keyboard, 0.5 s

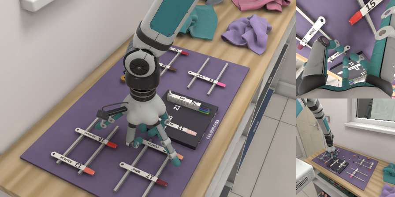R -8 679 609, 1 100 0, 52 0 86, 23, tips 0 -19 133, 112 -36 130, 11 16 132, -12 16 132, -113 -37 129. Base. Camera 713, 0 67 74, 100 -1 0

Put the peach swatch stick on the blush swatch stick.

> d1 f15
